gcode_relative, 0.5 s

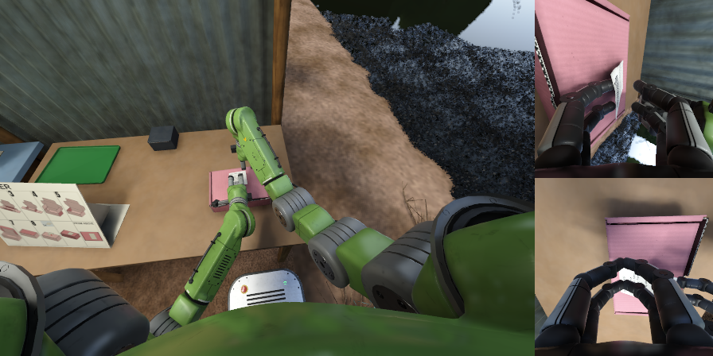R 578 8 150, 7 0 -100, -100 -3 -7, 0, tips 18 -4 146, 18 5 146, -18 4 146, -18 -6 145. L 498 57 140, 86 4 -52, 52 2 86, 24, tips 18 20 146, 18 -20 147, -18 -20 146, -18 20 146. Base. Camera 100 -10 807, 52 -7 -85, -14 -99 0

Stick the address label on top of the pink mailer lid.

T1 G91 G1 X-6.6 Y42.3 Z-43.1 A0.0 B0.0 C0.0 S0.4
T2 G91 G1 X-3.9 Y0.6 Z-10.8 A0.0 B0.0 C0.0 S24.1
